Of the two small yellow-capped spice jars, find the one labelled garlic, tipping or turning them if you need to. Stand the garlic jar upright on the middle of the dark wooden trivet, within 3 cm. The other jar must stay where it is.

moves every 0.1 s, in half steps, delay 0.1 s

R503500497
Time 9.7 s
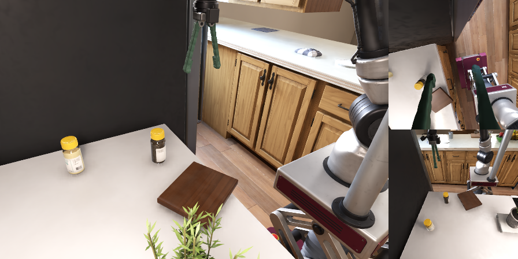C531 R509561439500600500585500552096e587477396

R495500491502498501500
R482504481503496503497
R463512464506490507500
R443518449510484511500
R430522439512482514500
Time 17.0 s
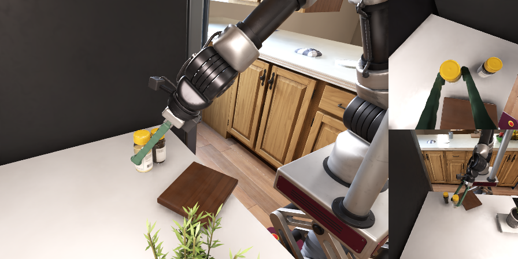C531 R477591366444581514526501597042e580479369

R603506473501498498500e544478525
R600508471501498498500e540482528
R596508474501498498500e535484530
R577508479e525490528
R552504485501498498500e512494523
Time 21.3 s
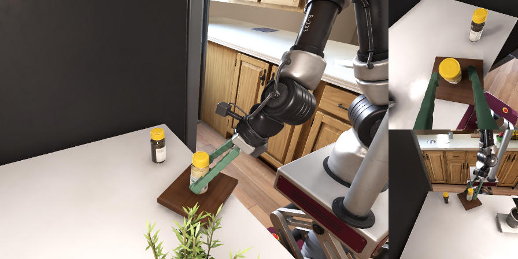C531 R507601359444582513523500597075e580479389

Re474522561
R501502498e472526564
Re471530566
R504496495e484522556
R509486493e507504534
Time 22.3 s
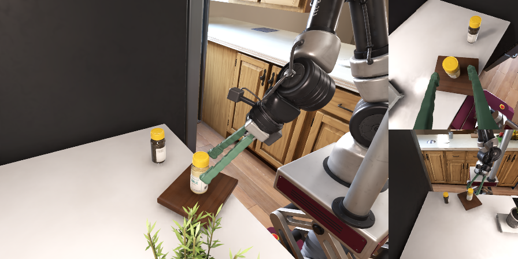C531 R513590358444582513523500597075e588477397

R536444487e571484511
R533448488e539498545
R527456492e512508568
R520466493e499514567
R514480493
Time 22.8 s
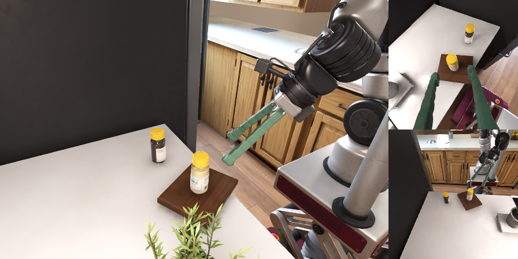C531 R523574356444582513523501597075e607472399

hold
hold
hold
hold
hold
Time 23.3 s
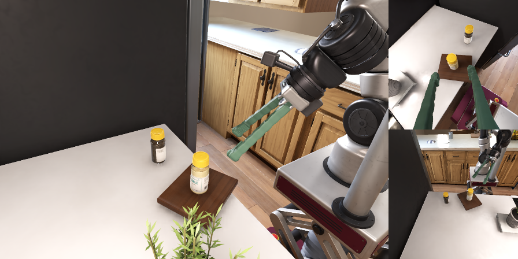C531 R524573355444582513523500597075e607472400

hold
hold
hold
hold
hold
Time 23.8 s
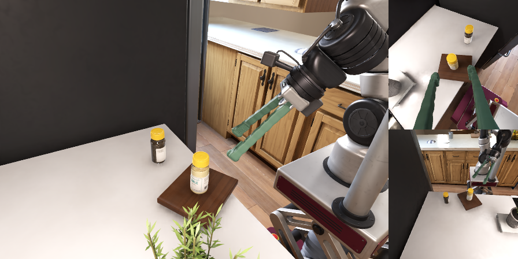C531 R524573355444582513523500597075e607472400

done
